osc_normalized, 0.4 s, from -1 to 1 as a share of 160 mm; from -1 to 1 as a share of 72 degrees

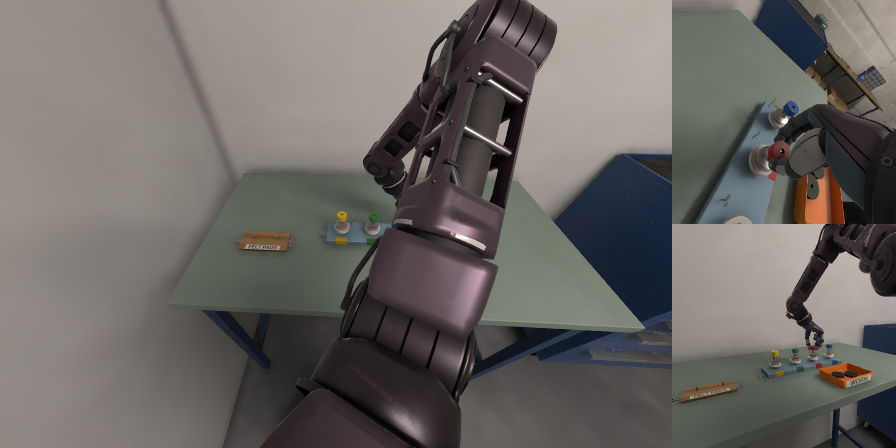R 130 -560 934, 0 -1 -100, -95 -31 0, 19, tips 12 22 104, 20 52 105, 5 55 106, -8 35 47, -18 35 43. Base. Head -61 46. Camera 89 -75 1370, 34 -61 -72, -88 -48 0

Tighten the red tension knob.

[0.010, 0.002, -0.002, 0.003, -0.004, -0.382, 0.91, 0.000, 0.000, 0.000, 0.000, 0.000, 0.000, 0.000, 0.000, 0.000, 0.000, 0.000, 0.000, 0.000, 0.000, 0.000, 0.000, 0.000, 0.000, 0.000, 0.000]
